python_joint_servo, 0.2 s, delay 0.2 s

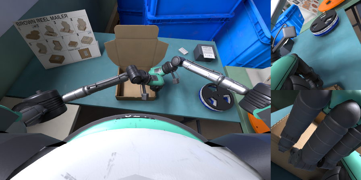R joints 39 41 -66 83 90 -52 -66, 415 -113 29, 0 1 -100, 4 100 1, 16, tips 15 32 124, 22 62 125, 4 62 125, -12 63 121, -28 60 109. L joints 34 22 -71 101 46 -47 -10, 333 -122 92, 3 -13 -99, -25 96 -13, 0, tips 15 -39 124, 21 -51 126, 4 -55 125, -13 -55 121, -28 -54 109. Torso joints 388. Base. Head 0 63. Camera 69 -1 626, 44 0 -90, 0 -100 0
right.servo_j([0.686, 0.722, -1.152, 1.445, 1.578, -0.915, -1.157])
right.gripper.move(0.016)
right.move_thumb(0.015, 0.032, 0.124)
right.move_index(0.022, 0.062, 0.125)
right.move_middle(0.004, 0.062, 0.125)
right.move_ring(-0.012, 0.063, 0.121)
right.move_little(-0.028, 0.060, 0.109)
left.servo_j([0.599, 0.388, -1.233, 1.758, 0.800, -0.829, -0.172])
left.gripper.move(0.000)
left.move_thumb(0.015, -0.039, 0.124)
left.move_index(0.021, -0.051, 0.126)
left.move_middle(0.004, -0.055, 0.125)
left.move_ring(-0.013, -0.055, 0.121)
left.move_little(-0.028, -0.054, 0.109)
torso.move(0.388)
base.move(0.000, 0.000, 0.000)
head.move(0.001, 1.101)

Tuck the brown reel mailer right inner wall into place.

right.servo_j([0.687, 0.717, -1.151, 1.432, 1.584, -0.918, -1.167])
right.gripper.move(0.000)
right.move_thumb(0.016, 0.039, 0.122)
right.move_index(0.021, 0.056, 0.124)
right.move_middle(0.004, 0.059, 0.123)
left.servo_j([0.582, 0.386, -1.245, 1.711, 0.806, -0.781, -0.207])
left.move_thumb(0.016, -0.053, 0.119)
left.move_index(0.020, -0.041, 0.122)
left.move_middle(0.004, -0.052, 0.124)
left.move_ring(-0.013, -0.047, 0.121)
left.move_little(-0.028, -0.049, 0.109)
